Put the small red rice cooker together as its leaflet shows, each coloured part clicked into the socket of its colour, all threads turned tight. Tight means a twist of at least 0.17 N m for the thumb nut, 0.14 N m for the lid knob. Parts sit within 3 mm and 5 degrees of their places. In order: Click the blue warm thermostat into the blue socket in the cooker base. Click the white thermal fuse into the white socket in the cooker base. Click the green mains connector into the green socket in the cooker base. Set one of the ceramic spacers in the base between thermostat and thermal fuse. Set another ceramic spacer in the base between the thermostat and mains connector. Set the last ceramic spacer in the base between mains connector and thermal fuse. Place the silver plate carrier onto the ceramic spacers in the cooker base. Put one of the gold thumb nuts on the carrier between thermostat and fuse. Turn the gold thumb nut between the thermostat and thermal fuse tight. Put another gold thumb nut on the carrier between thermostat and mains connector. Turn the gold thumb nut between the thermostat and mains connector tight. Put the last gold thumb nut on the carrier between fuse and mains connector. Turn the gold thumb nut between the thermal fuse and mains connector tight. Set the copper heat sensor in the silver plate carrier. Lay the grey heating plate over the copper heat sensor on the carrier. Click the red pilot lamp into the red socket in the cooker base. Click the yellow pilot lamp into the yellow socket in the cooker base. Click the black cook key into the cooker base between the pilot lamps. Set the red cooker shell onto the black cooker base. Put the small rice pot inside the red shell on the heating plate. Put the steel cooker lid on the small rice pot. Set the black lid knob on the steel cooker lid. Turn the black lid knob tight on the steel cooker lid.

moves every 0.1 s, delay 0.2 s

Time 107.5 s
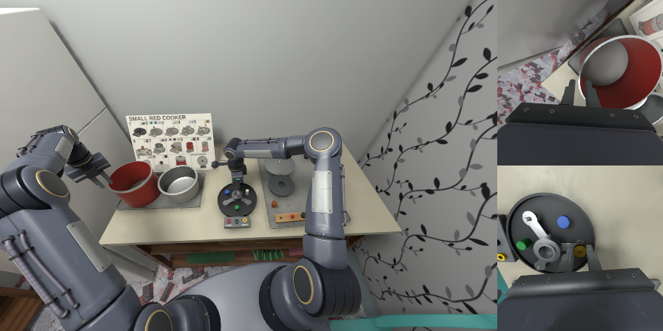C547 R485663369500600500491500600024e553577339 L356636350500600500567500574019e401561288 E486547

R500499500500517500500e498500501
R500499500500518500500
R500499500500520500500
R500499501501531500500
R500499501501543500500
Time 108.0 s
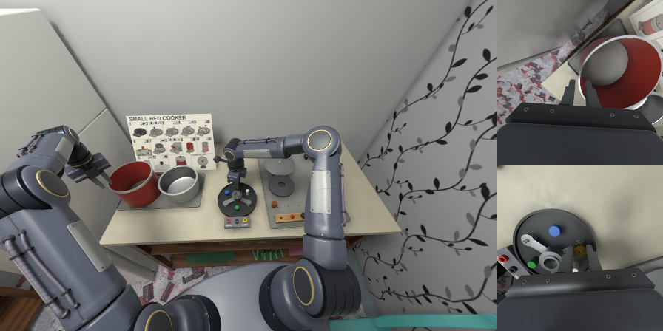C547 R485664369500600500524500597024e551575338 L356636350500600500567500574019e401561288 E486547

R500499501500538500500e495496498
R501499501500527501500
R501499500501520501500
R502499500501518500500
R502499500500518499500
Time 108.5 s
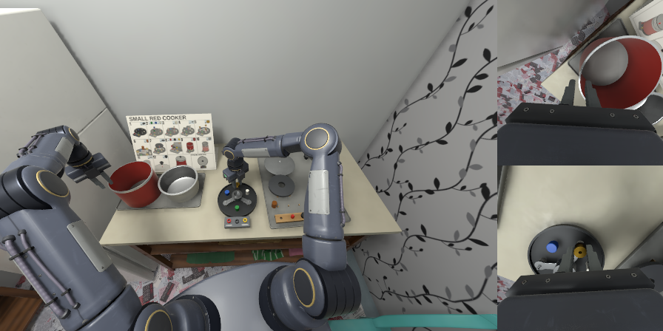C547 R485664369500600499575501566024e549572337 L356636350500600500567500574019e401561288 E486547

R502499500500519499500
R501499500500531500500
R502499500500545500500e493494496
R502499500500553499500
R502499500500554500500
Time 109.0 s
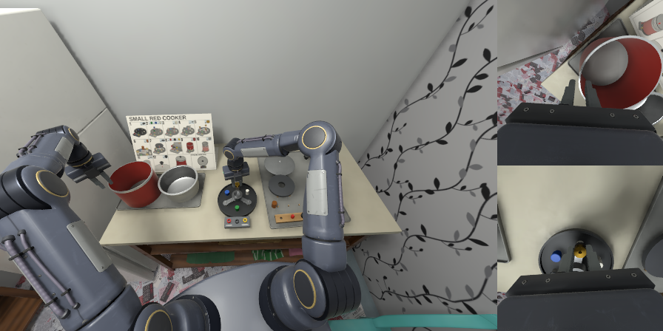C547 R485664369500600500598500520023e546569335 L356636350500600500567500574019e401561288 E486547

R501499500501553500500e489492495
R501499500500555499500
R501499499500555500500
R501499499501552500500
R501499500500533500500
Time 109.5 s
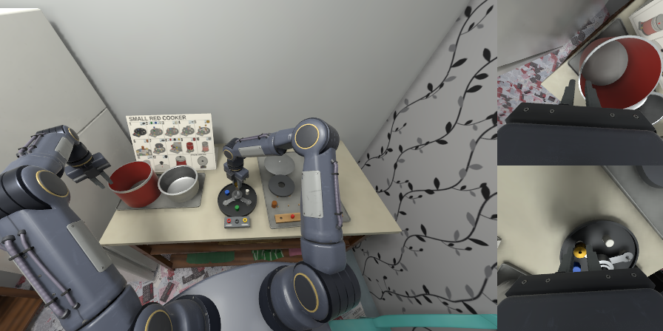C547 R485664369500600499568500427023e541564332 L356636350500600500567500574019e401561288 E486547

R501499500500512500500
hold
hold
R501499500501500500510
hold
hold
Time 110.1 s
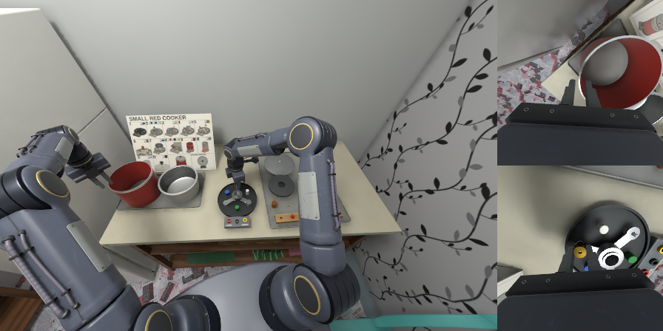C547 R485664369500600500534500406023e537561329 L356636350500600500567500574019e401561288 E486547

hold
R501500498500497500500
R501500498500479500500e506507506
R501500499500458500500
R501499500500447500500
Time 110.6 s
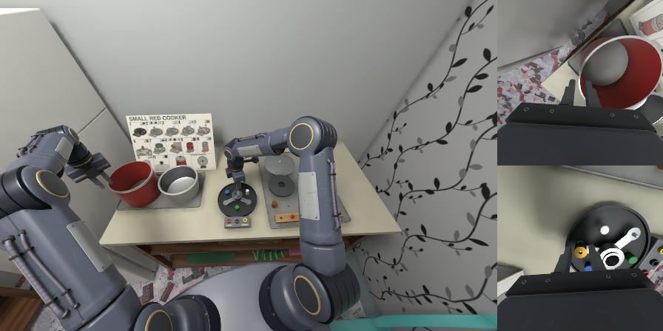C547 R485664369500600500536500407033e537561329 L356636350500600500567500574019e401561288 E486547

R501499499500447500500
R501500499500445500500e512512509
R501500499500445500500
R501499500500446500500
R500499499500445500500e509512507
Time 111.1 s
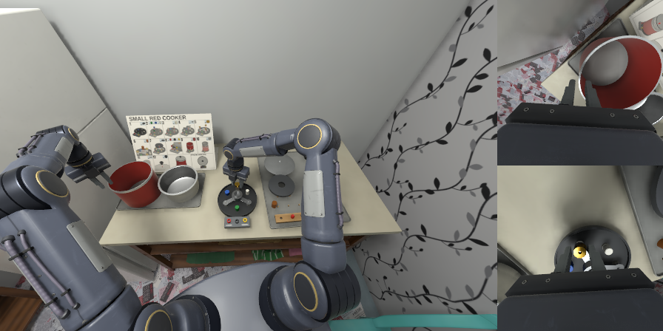C547 R486664369500600500596500471033e543566333 L356636350500600500567500574019e401561288 E486547

R500500499500445500500
R501500499500446500500
R501499499500446500500e509513507
R501499499500445500500
R501500500500446500500
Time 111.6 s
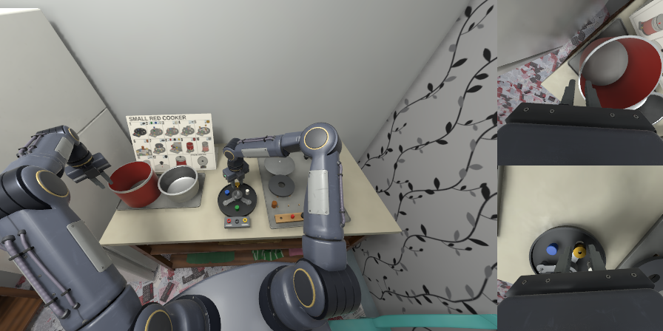C547 R485664369500600500581500559033e548571336 L356636350500600500567500574019e401561288 E486547

R501500500500446500500
R501499499500446500500e507513505
R501499499500446500500
R500500499500445500500
R500499499500445501500e506513505
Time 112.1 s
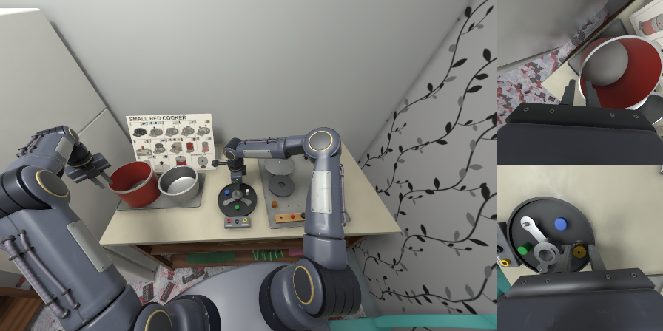C547 R486664369500600500482500598033e553578339 L356636350500600500567500574019e401561288 E486547

R501499499500445500500
R501500499501446500500
R500499499500446500500e504512504
R501499499500445500500
R501500500500446500500
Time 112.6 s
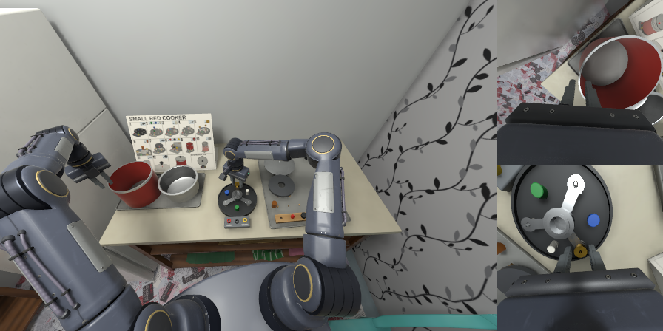C547 R486664369500600500407500536033e555583341 L356636350500600500567500574019e401561288 E486547

R500500499500445501500e503511503
R501499499500446500500
R502499499500448500500e503511503
R501499500500466500500
R500500499500487500500
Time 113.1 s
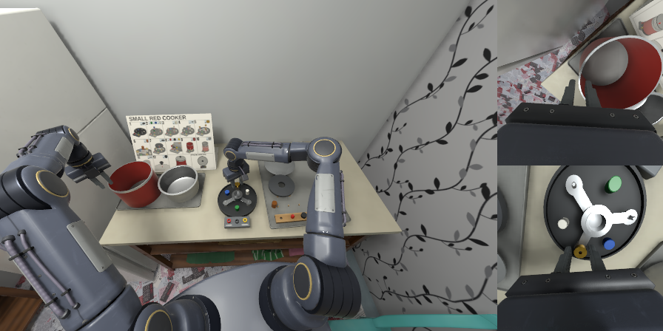C547 R486664369500600500421500439033e558589343 L356636350500600500567500574019e401561288 E486547

hold
hold
R501499500500500500487
hold
hold
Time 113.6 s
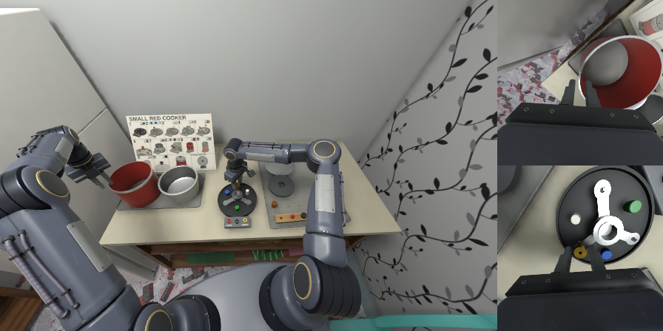C547 R486664369500600500443500418033e558591343 L356636350500600500567500574019e401561288 E486547

hold
hold
hold
R501499500500503500500
R501500499500521500494
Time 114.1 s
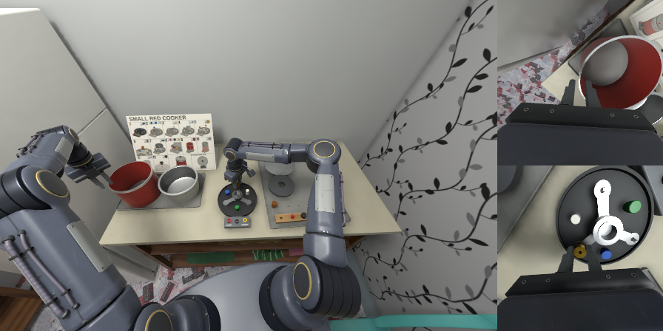C547 R486664369500600500444500417024e558591343 L356636350500600500567500574019e401561288 E486547

R501500499501542500500
R501500499501552500500e498493498
R501500500500553500500
R501499500500541500500
R501499499500527500500
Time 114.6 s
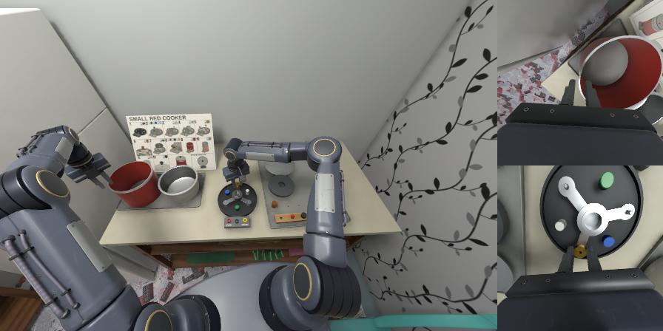C547 R485664369500600500406500466024e557588343 L356636350500600500567500574019e401561288 E486547

R501499499500520500500
R501499499500518500500e499500500
R501499499500518500500
R501499499500520500500
R501500499500532500500
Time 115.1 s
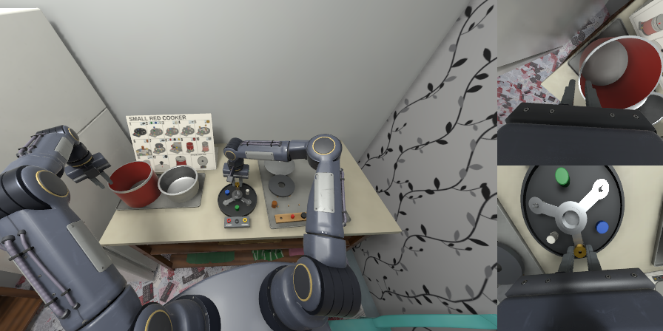C547 R485664369500600500401500514023e556585342 L356636350500600500567500574019e401561288 E486547

R501500499500546500500e496493498
R501500499500553500500
R501499499500554500500e495491497
R501500499500554500500
R501500499500553500500
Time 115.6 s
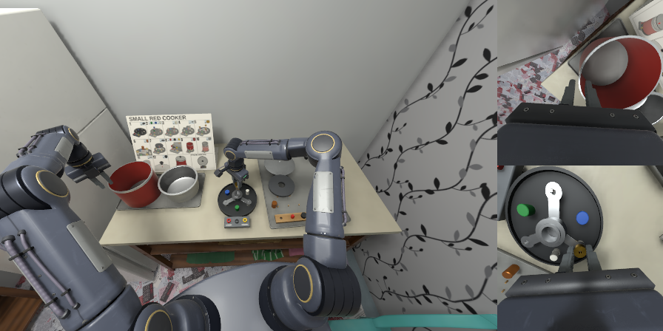C547 R486664369500600500438500578023e555581340 L356636350500600500567500574019e401561288 E486547

R501499499500542500500e494494498
R501499499500528500500
R501499499500520500500
R501499499500518500500
R501499499500518500500
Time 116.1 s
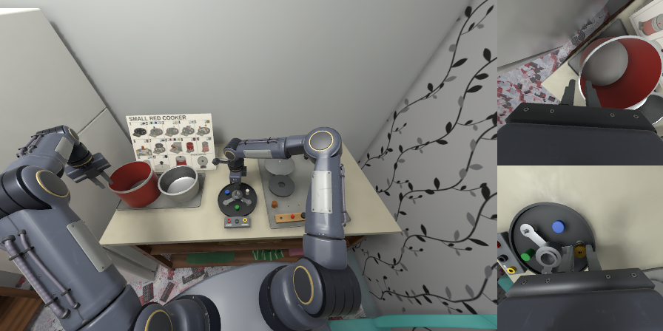C547 R486664369500600500505500600023e552576339 L356636350500600500567500574019e401561288 E486547

R501499499500520500500
R501499499500531500500e495497499
R501499500500545500500
R501500500500553500500
R501500500500556500500e491491496
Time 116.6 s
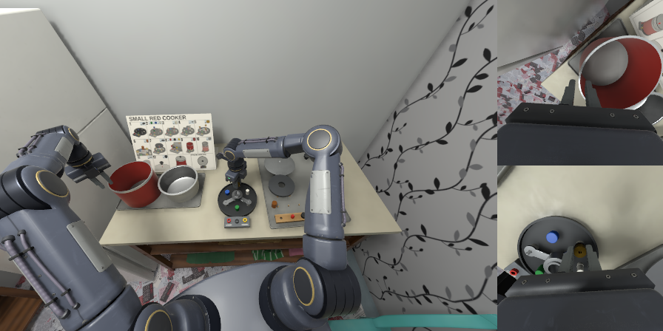C547 R486664369500600500546500589023e551574337 L356636350500600500567500574019e401561288 E486547

R501500500500556500500
R501500500500553500500
R501500500500541500500
R501499500500527500500e496498498
R501499500500520500500
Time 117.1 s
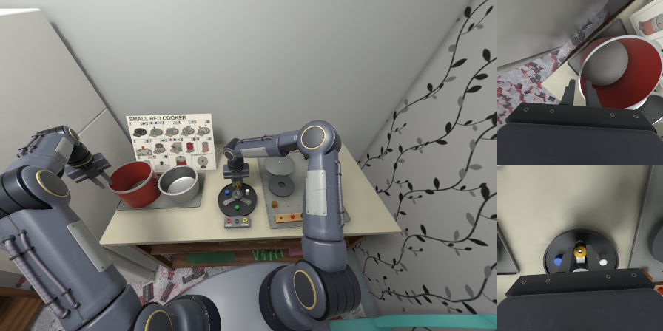C547 R485664369500600500600500501023e546568335 L356637350500600500567500574019e401561288 E486547

R501499500500518500500
R501499500500518500500
R501499500500519500500
R501499500500532500500
R502500500500546500500e491494496
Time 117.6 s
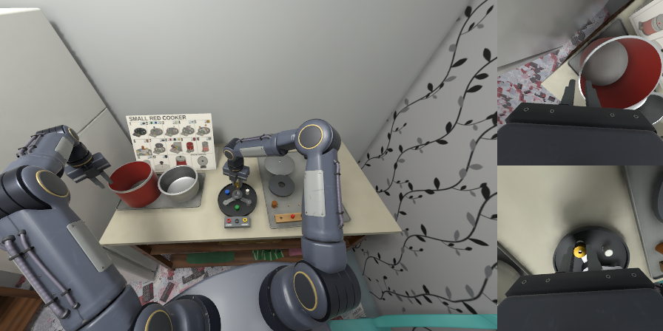C547 R485664369500600500593500463023e543566333 L356636350500600500567500574019e401561288 E486547

R502500500500553499500
R502500500500551499500
R502499500500533500500
R502499500500514500500
hold
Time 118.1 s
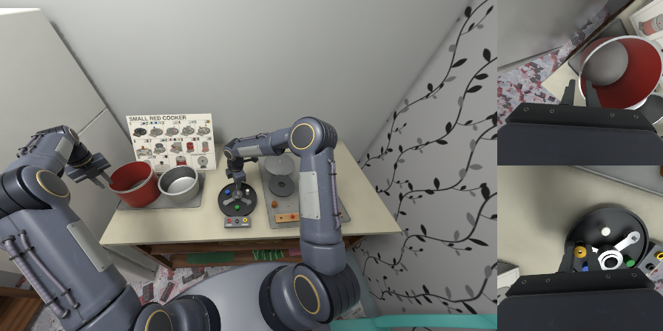C547 R485664369500600500535500406023e538562330 L356636350500600500567500574019e401561288 E486547

hold
R501499499500499500510
hold
hold
hold
R501500499500497500500
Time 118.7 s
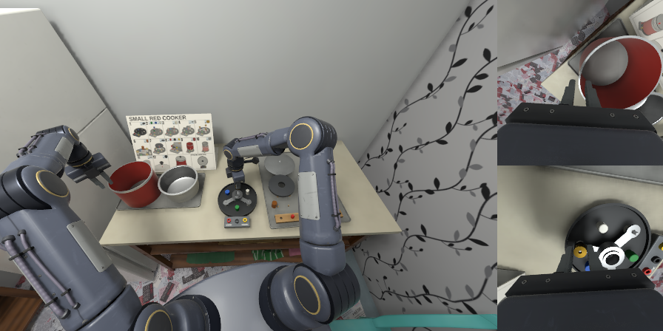C547 R486664369500600500530500405033e537561329 L356636350500600500567500574019e401561288 E486547

R501500499500480500500e506506505
R501500499500459500500
R501500500500449500500
R501499499500446500500e512511509
R501499499500446500500
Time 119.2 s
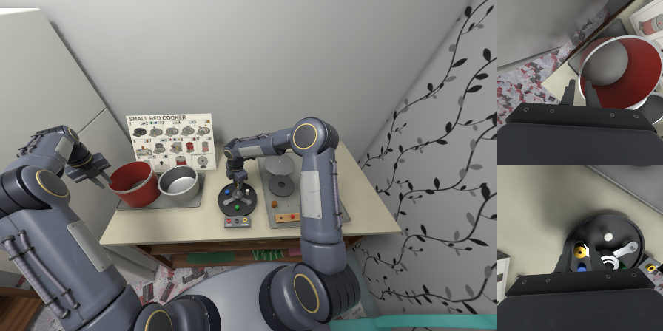C547 R486664369500600500566500425033e540563331 L356636350500600500567500574019e401561288 E486547

R501499499500446500500
R500500499500447500500e510512507
R501500499500446500500
R501500499500446500500
R500499499500447500500
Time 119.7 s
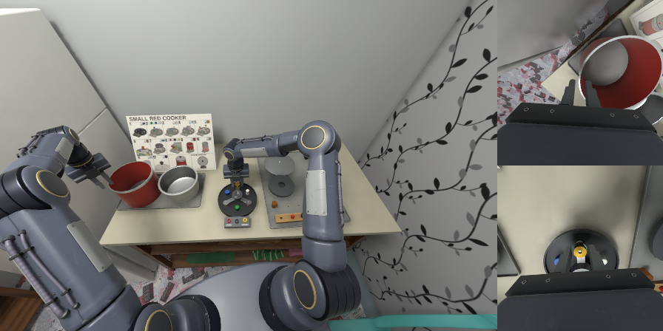C547 R486664369500600500600500506033e546569335 L356637350500600500567500574019e401561288 E486547

R500499499500446500500e509514507
R501499500500446500500
R501500500500446500500
R501500499500446500500
R501499499500446500500e507513506
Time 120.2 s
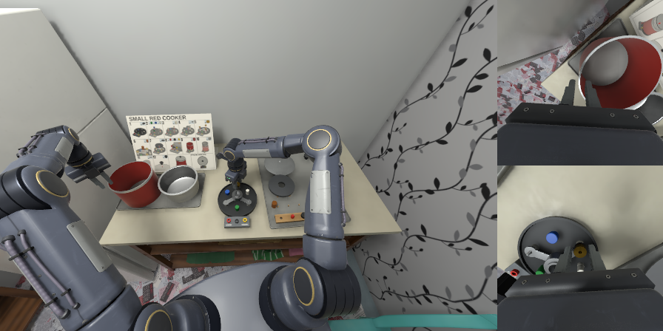C547 R486664370500600500538500593033e551574338 L356636350500600500567500574019e401561288 E486547

R501499499500446500500
R500500499500445500500
R500500499500445500500e505513504
R500499499500446500500
R501499500500446500500
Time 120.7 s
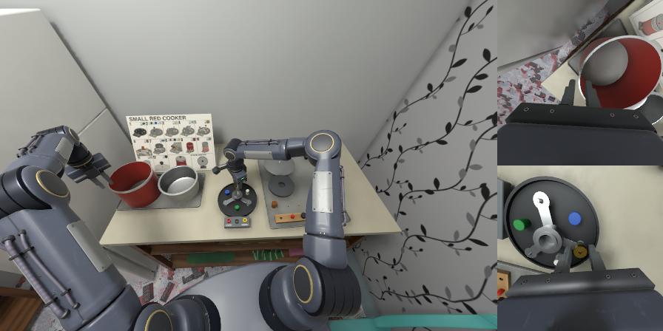C547 R486664369500600500441500580033e554580340 L356637350500600500567500574019e401561288 E486547

R501499500500446500500e504511504
R501500499500446500500
R501500499500447500500
R500499499500445500500e503511503
R500499499500446500500
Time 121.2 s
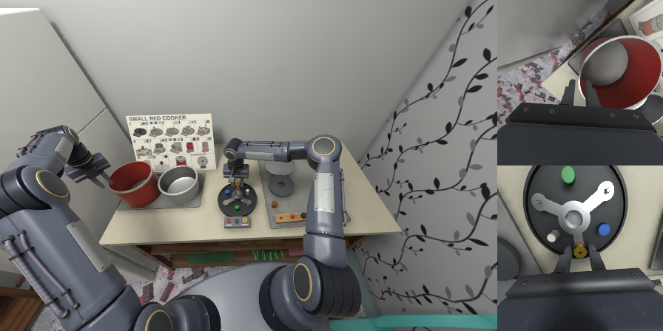C547 R486664369500600500400500503033e556586342 L356636350500600500567500574019e401561288 E486547

R501500499500448500500e503512503
R501499499500466500500
hold
hold
hold
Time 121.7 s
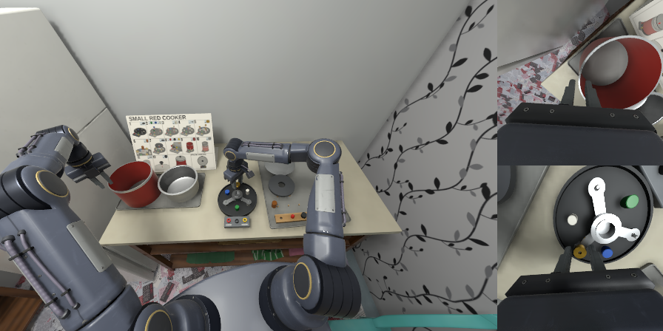C547 R486664369500600500436500423033e558590343 L356636350500600500567500574019e401561288 E486547

R501500500500500501487
hold
R501499499500500500500
hold
hold
hold
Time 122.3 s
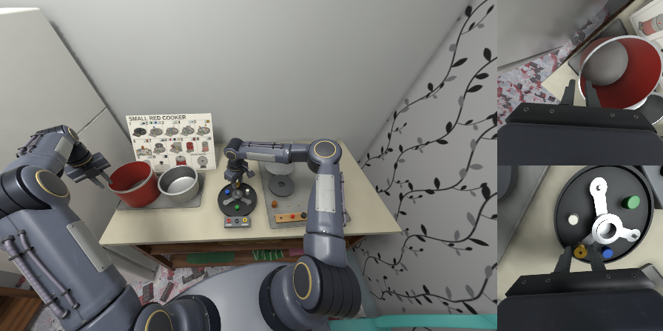C547 R486664369500600500437500422032e558590343 L356636350500600500567500574019e401561288 E486547

R500500499500510500500
R500500499500531500494
R500500499500547500500e497494499
R501500499500552500500
R501500499500547500500
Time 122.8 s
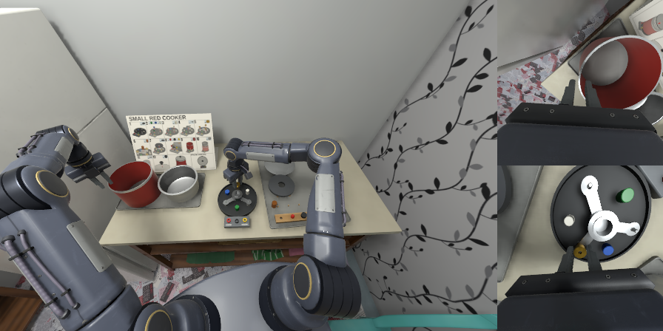C547 R486664369500600500422500437024e558589343 L356636350500600500567500574019e401561288 E486547

R501500500500534500500
R501500500500522500500e498500500
R501500500500518500500
R501500500500517500500
R501500500500518500500
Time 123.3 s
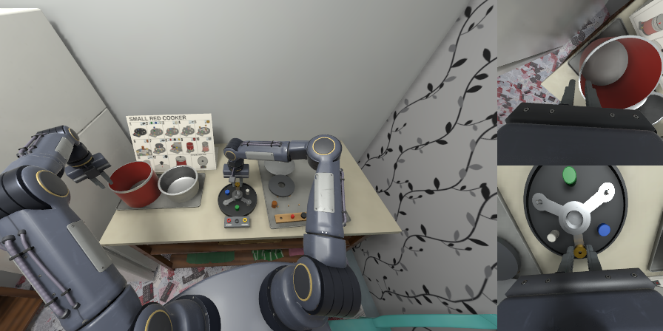C547 R486664369500600500400500505024e556586342 L356636350500600500567500574019e401561288 E486547

R501500500501524500500
R501500500501538500500e497495499
R501500499500549500500
R501500499500553500500
R501500499500546500500e495493498
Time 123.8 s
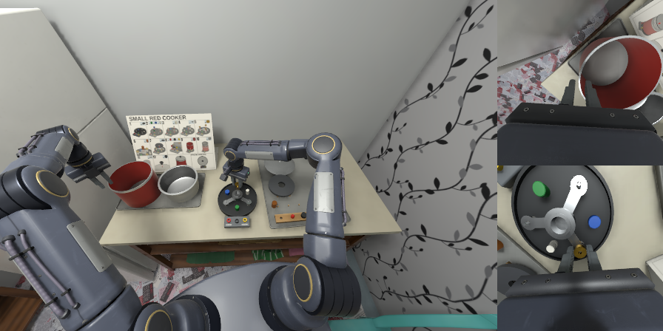C547 R486664370500600500413500549024e556583341 L356636350500600500567500574019e401561288 E486547

R501500499500532500500
R501499499500522500500
R501499499500518500500
R501499499500518500500
R501500499500518500500
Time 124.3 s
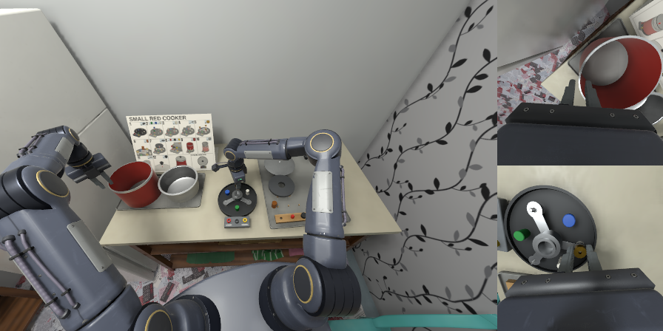C547 R486664369500600500468500595024e554579340 L356637350500600500567500574019e401561288 E486547

R501500499500524500500e497498499
R501500499500538500500
R501500499500549500500
R501500499500552500500e493492497
R501500499500553500500
